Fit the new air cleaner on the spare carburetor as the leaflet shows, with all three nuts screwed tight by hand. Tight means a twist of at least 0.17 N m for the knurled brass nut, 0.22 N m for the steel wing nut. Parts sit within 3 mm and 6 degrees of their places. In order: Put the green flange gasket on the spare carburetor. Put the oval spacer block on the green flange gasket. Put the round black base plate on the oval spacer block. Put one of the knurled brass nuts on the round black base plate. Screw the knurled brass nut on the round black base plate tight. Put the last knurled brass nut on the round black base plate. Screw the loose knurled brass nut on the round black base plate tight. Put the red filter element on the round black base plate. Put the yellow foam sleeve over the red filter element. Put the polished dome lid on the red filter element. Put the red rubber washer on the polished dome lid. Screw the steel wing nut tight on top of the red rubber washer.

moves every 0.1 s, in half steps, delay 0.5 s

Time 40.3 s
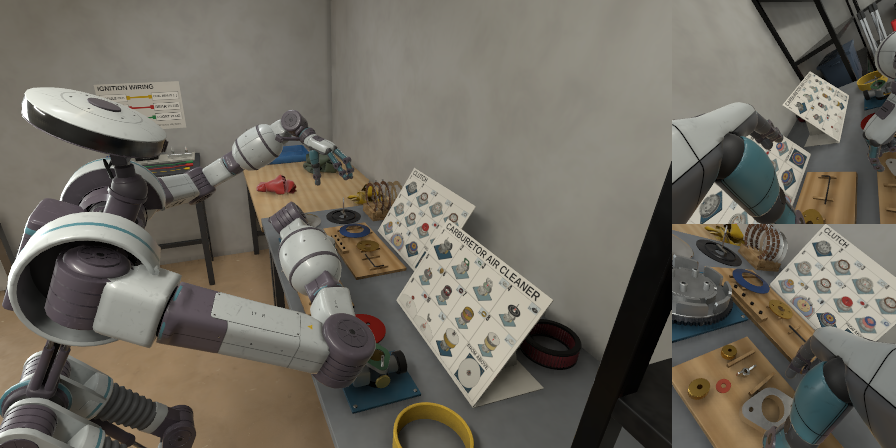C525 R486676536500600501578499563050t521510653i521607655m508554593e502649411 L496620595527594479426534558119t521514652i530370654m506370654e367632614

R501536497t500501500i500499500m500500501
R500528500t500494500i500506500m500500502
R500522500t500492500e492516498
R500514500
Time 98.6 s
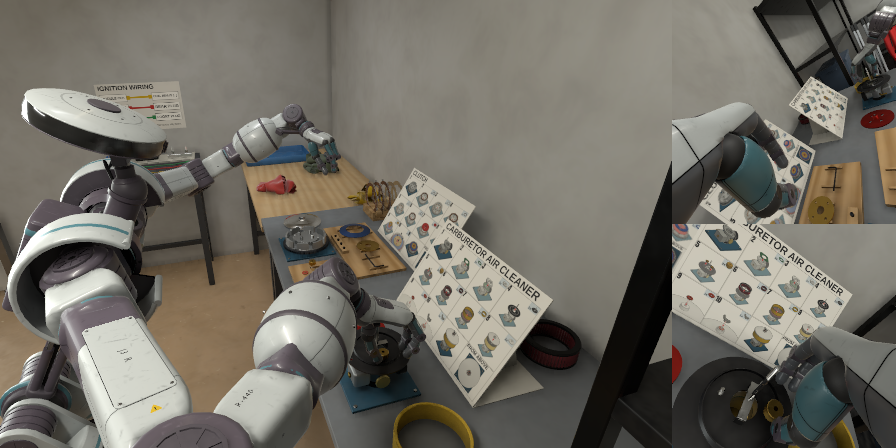C525 R530660425511599502597489521046t516523653i534589654m509589655e469594307 L493617612529593475430538561012t522465653i523419655m509446592e366624616

R478498462t500504500
R500498444t498499500
R525500460t496496500
R538502490
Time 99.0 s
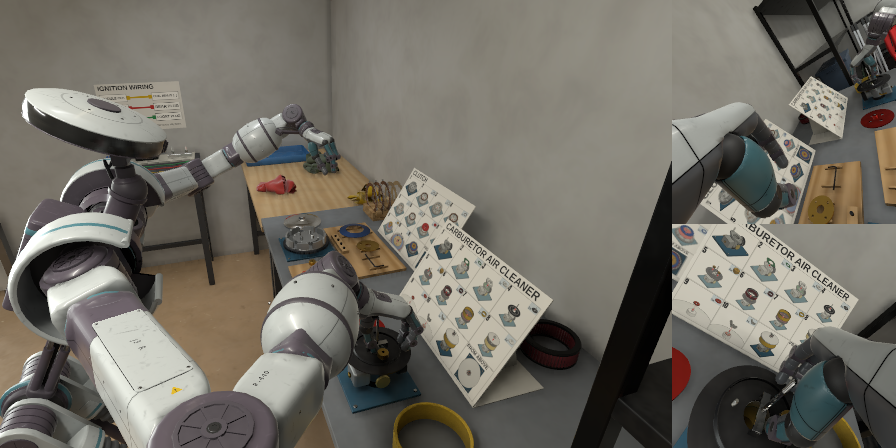C525 R530660431511599502597489521042t524527653i534589654m509589655e473594310 L493618613529593475430538561012t522465653i523419655m509446592e366624616

R524502509t498497500
R500502516
R489502518
R487502521t505503500
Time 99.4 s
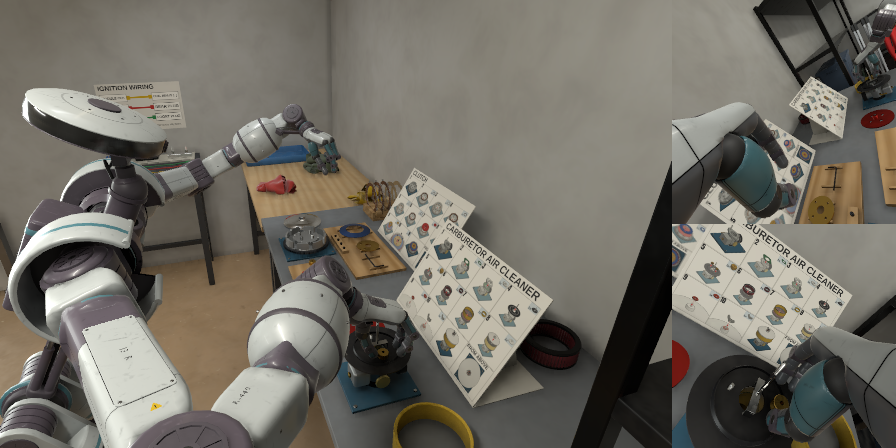C525 R528660422512599502597488521038t524530653i534589654m509589655e465596304 L493617613529592475430538561012t522465653i523419655m509446592e366624616

R493502527t507503500e524492521
R501502530t508504500e525488520
R507502528t508507499
R507502524t507510499
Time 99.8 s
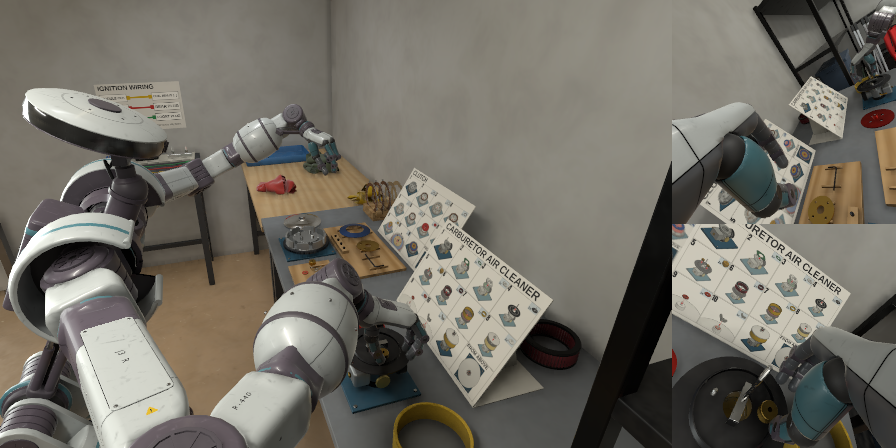C525 R531660423511599502597489521044t516525653i534589654m509589655e467596305 L493618613529593475430538561012t522465653i523419655m509446592e366624616

R491498508t503510499
R471498489
R478498462t500503500
R502500443t498498500
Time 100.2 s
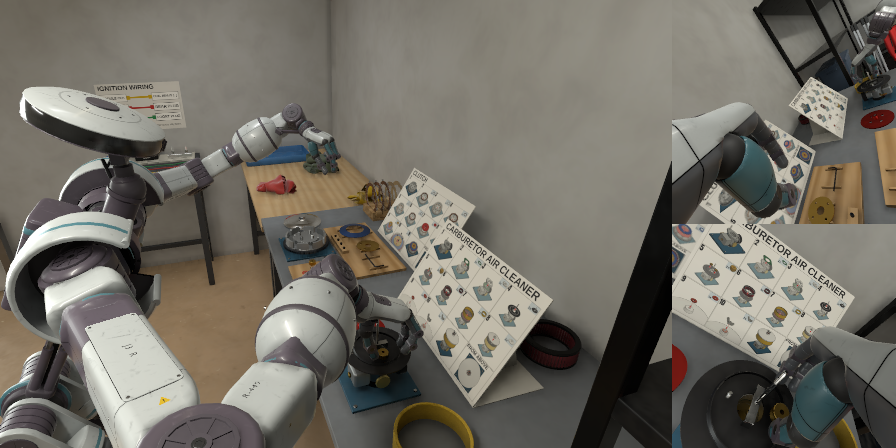C525 R530660428511599502597489521048t521521654i534589654m509589655e472594310 L493617613529593475430538561012t522465653i523419655m509446592e366624616

R526502462t497496500
R538502490t497496500
R524502509
R499500514
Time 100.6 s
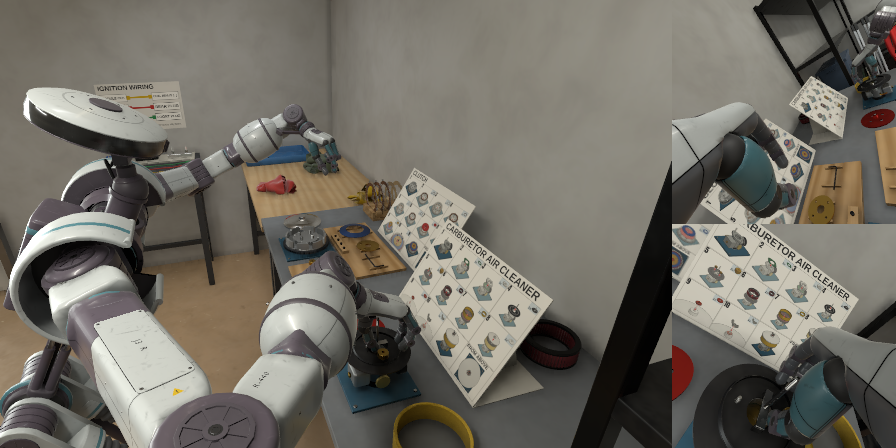C525 R527660428511599502597489521038t525531653i534589654m509589655e469595307 L493618613529593475430538561012t522465653i523419655m509446592e366624616

R489502518t501503500
R488502523t503504500e520488514
R493500527t505504501e523488519
R501500530t507505501
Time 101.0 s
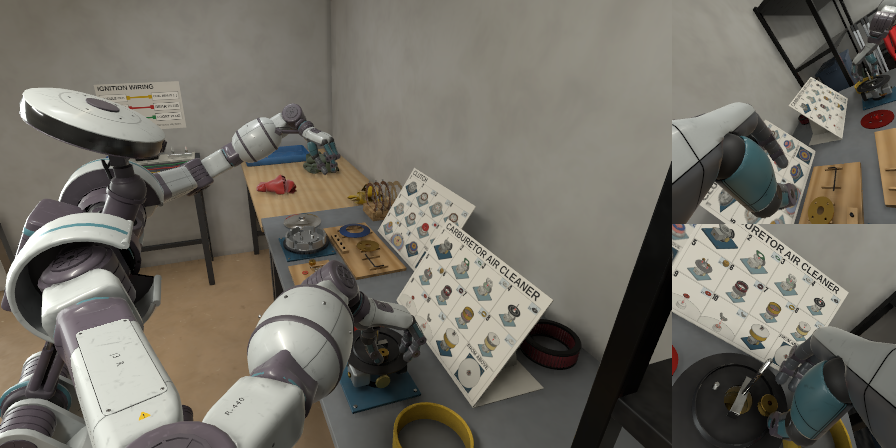C525 R532660422511599502597489521044t521524653i534589654m509589655e466596305 L493617612529593475430538561012t522465653i523419655m509446592e366624616

R507502528t508508500
R507502524t507511499
R491500508t504511499
R472498488t501508499
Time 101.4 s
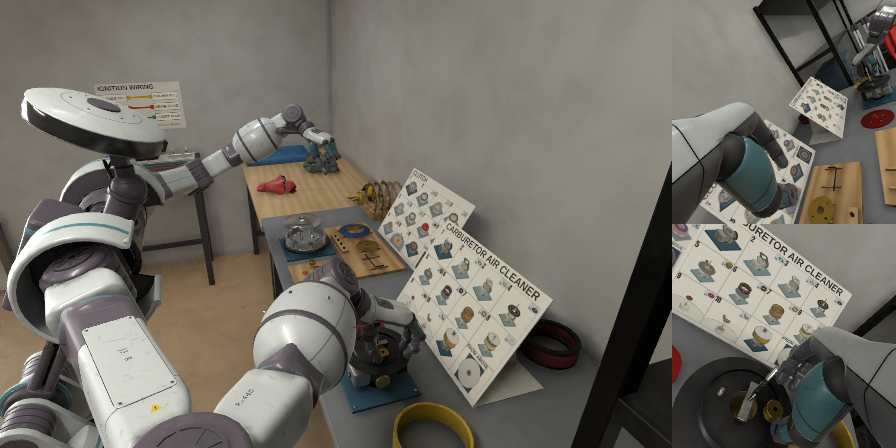C525 R530660425511599502597489521046t516523653i534589654m509589655e469595307 L493617612529593475430538561012t522465653i523419655m509446592e366624616

R480498461
R497500444t498499500
R505500458t497496500
Rt496495500
